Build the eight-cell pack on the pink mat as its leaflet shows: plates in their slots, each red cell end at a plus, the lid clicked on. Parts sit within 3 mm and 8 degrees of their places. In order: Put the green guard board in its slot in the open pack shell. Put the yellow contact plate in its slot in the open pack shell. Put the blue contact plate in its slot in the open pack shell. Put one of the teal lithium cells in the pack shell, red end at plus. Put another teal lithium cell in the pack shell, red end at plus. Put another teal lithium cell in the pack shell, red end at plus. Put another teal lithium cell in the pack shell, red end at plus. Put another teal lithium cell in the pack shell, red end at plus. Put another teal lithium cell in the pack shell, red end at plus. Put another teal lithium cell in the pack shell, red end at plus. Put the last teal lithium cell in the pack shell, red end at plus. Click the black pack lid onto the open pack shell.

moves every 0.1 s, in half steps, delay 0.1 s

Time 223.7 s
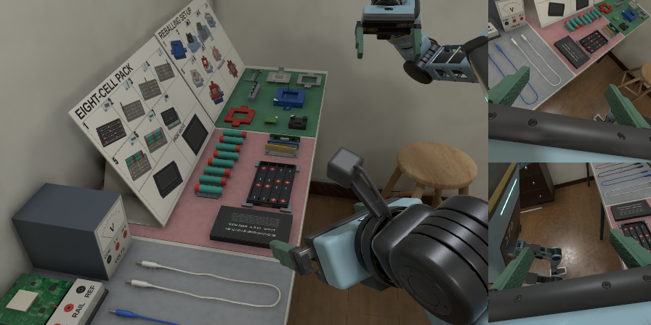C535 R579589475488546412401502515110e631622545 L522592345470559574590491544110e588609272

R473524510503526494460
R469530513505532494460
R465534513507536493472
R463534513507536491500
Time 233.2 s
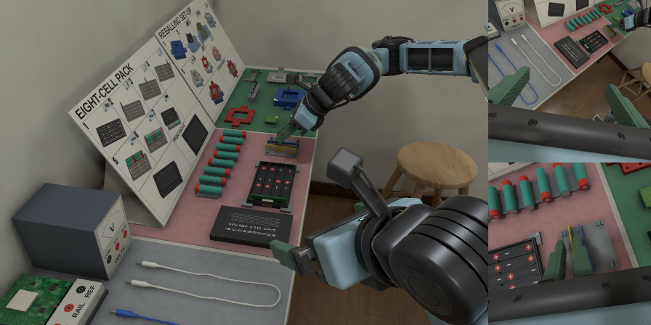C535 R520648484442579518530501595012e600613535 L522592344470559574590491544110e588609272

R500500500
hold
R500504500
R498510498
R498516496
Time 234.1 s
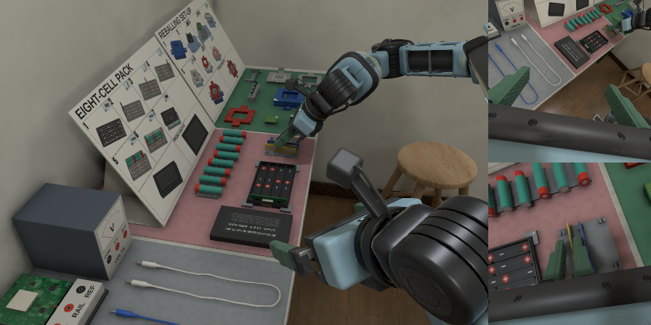C535 R520652484442579518531501595012e601615534 L522592344470559574590491544110e588609272

hold
hold
hold
R500500500502500500488
Re498492502
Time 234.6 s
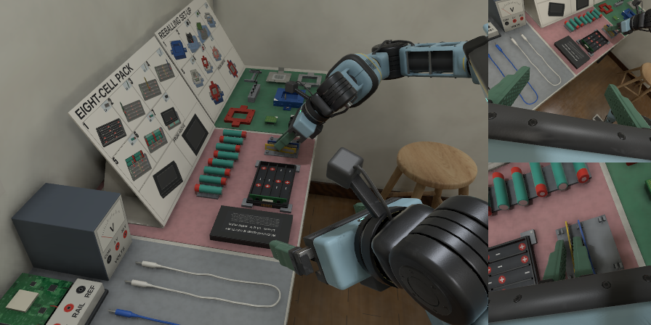C535 R520653484442579518531501595012e601616534 L522592344470559574590491544110e588609272

R500500500
hold
R500488500
R500464498
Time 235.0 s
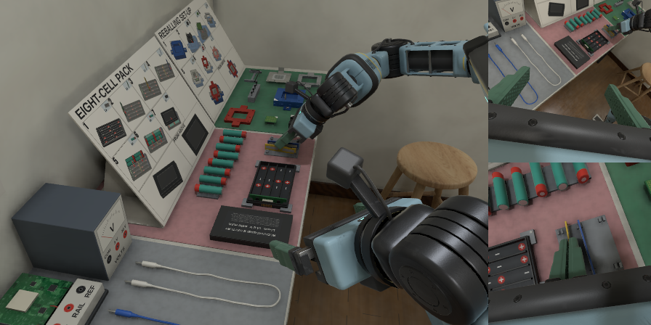C535 R520653484442579518531500595001e600614534 L522592344470559574590491544110e588609272

R494456476498498500500
R487464439500496500500
R483480411500494500500
R480492401500492500500e437502439
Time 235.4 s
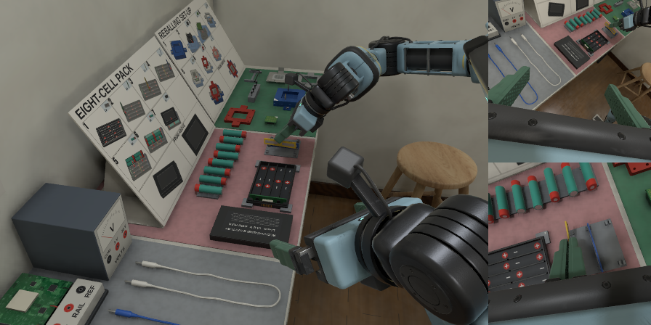C535 R518645475441579517528501596001e592613528 L522592345470560574590491544110e588609272

R480500399500494500500e440504435
R480504403500494500500e446506430
R484512421500494500500e461508443
R492526454500496502500
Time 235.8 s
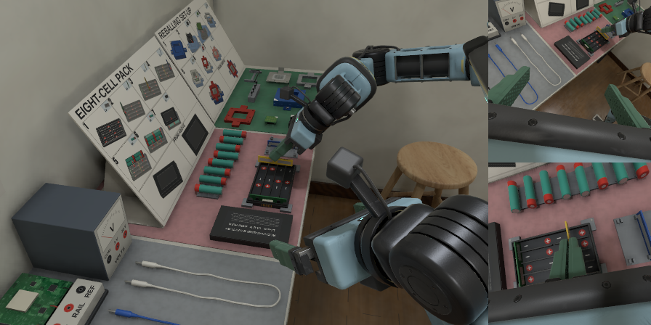C535 R514645454441579514523501597001e580614513 L522592344470560574590491544110e588609272

R499526482
R500514498500498500500
R500504500
hold
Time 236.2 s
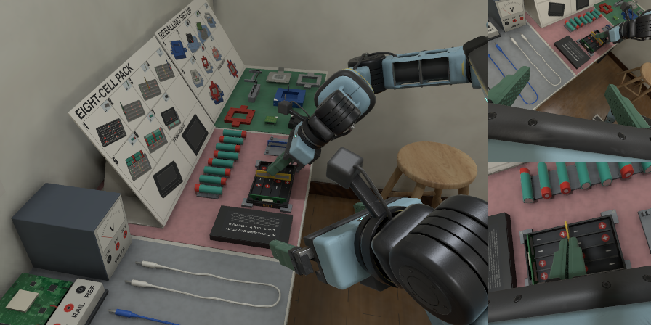C535 R514649450440579513522501598001e580616512 L522592345470560574590491544110e588609272

hold
R502502500
R502506500
R500510500
R500514500
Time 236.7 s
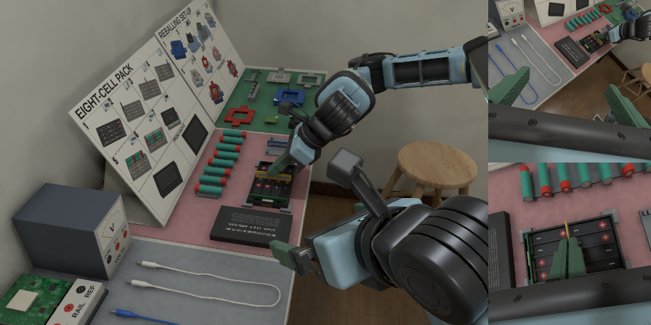C535 R514650450440579513522501598001e580617512 L522592344470559574590491544110e588609272

R500514500
R500512500
R500508500
hold
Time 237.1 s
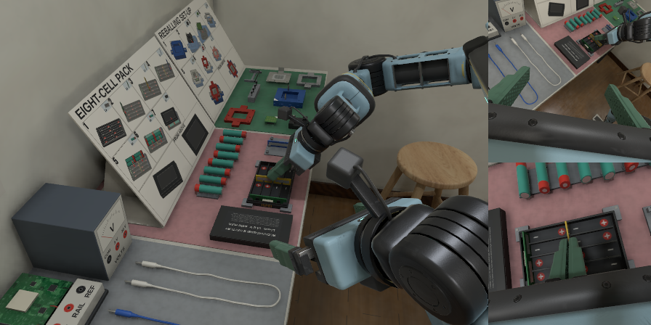C535 R514653450440579513522501598001e581618512 L522592344470559574590491544110e588609272

R500500500
hold
R500500500500500500528
hold
hold
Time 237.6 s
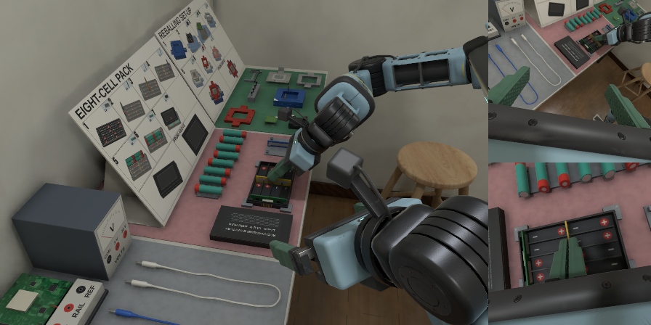C535 R514653450440579513522501598015e581618512 L522592344470559574590491544110e588609272

hold
R500496502
R500476504
R503456514
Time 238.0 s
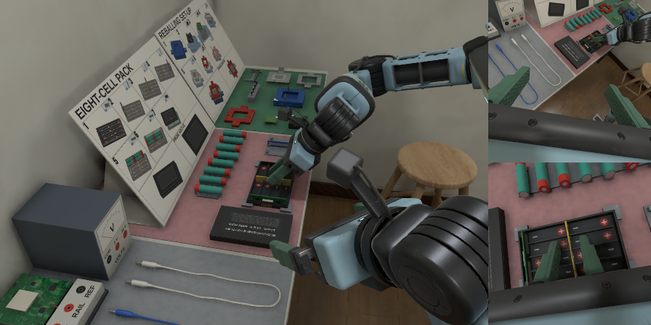C535 R514652450440579513522501598029e581617512 L522592344470559574590491544110e588609272

R510460549
R519478585
R523490605
R525498604e571484579
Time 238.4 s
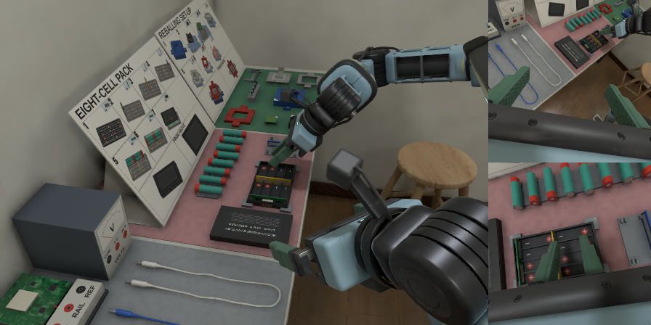C535 R517645463440579513522501598029e589614525 L522592344470559574590491544110e588609272

R524502602e574482572
R522504601e575484564
R518512579
R512518547
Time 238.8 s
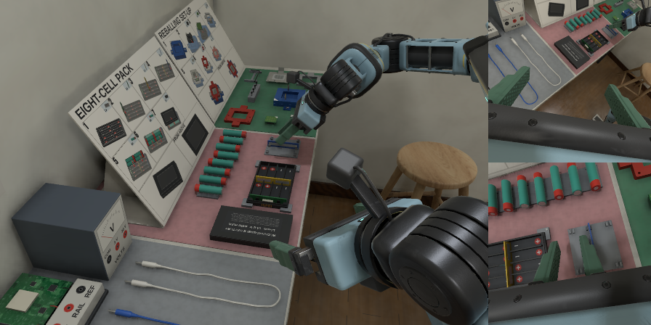C535 R522646486440579513522501598029e605611538 L522592345470559575590491544110e588609272

R504514522500500498500
R501504508
hold
hold
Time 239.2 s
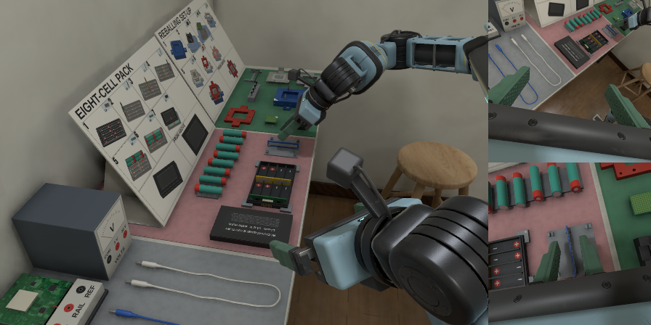C535 R523648490441579512522501598029e607611540 L522592344470559574590491544110e588609272

R498506496
R498514494
R500518496
R500518498
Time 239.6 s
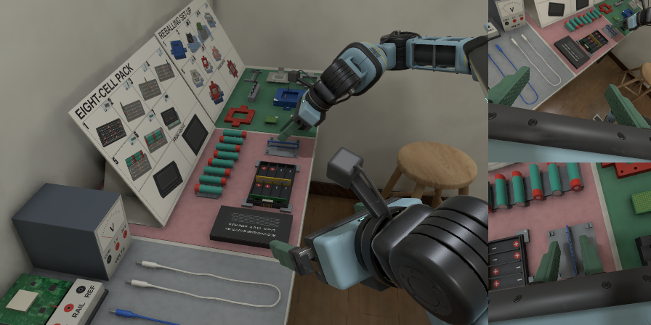C535 R522650489441579513522501598029e607612539 L522592344470559574590491544110e588609272

R500516498
R500514500
hold
hold
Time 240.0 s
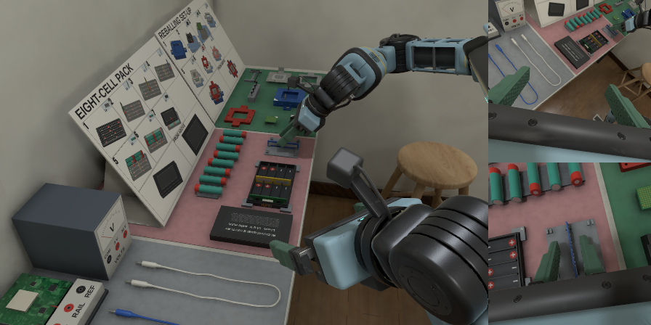C535 R522653489441579513522501598029e607613539 L522592344470559574590491544110e588609272

R500500500
hold
R500500500500500500471
hold
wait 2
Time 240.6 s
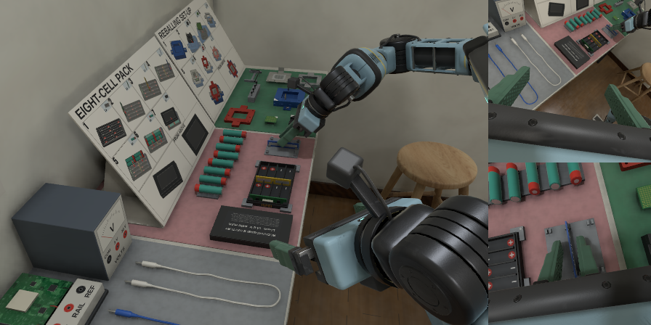C535 R522653489441579513522501598002e607613539 L522592344470559574590491544110e588609272

hold
hold
R500496500
R500478498
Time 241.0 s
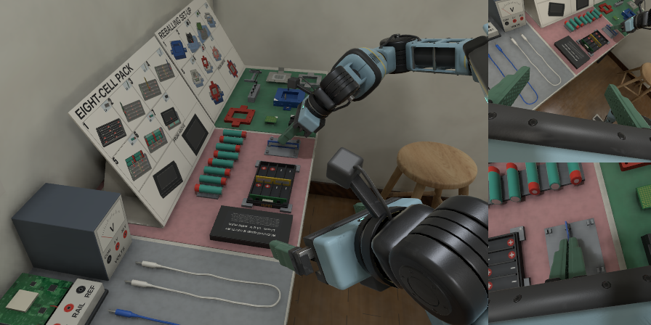C535 R522653489441579513522501598001e607613539 L522592344470559574590491544110e588609272

R497458492
R489458461
R484472425e439496461
R478488407500502500500e427502446
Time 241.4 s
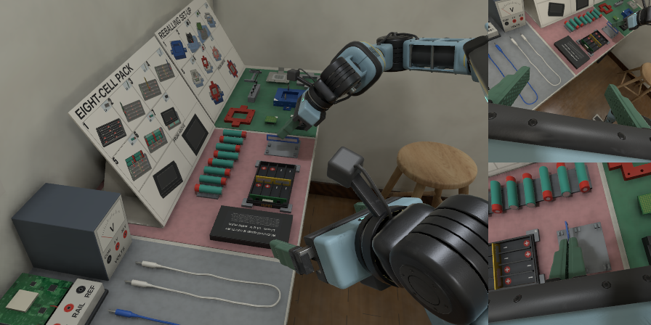C535 R521645481441579512522501598001e599611535 L522592345470560574590491544110e588609272

R479502411
R487518439
R496530472
R499522492
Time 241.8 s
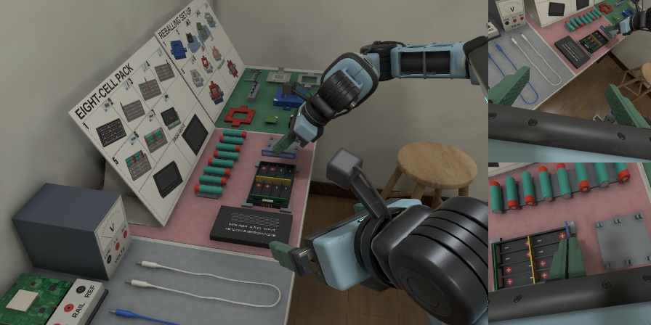C535 R518648467441580513523501597001e590614525 L522592344470560574590491544110e588609272

hold
hold
R500504500
R500506500500498500500
R500510500
